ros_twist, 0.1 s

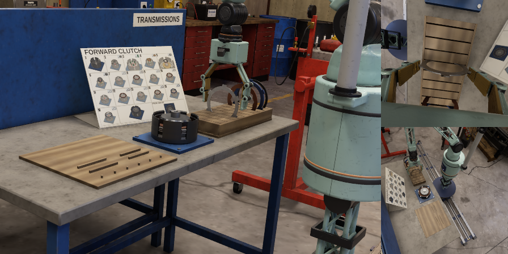R 530 -54 79, -1 0 -100, 100 1 -1, 156. Camera -522 1673 535, 55 -79 -27, -81 -59 8

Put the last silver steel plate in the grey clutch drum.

twist: {linear: {x: -0.007, y: -0.001, z: -0.012}, angular: {x: 0.00, y: 0.00, z: 0.00}}
gripper: {position: 0.156}
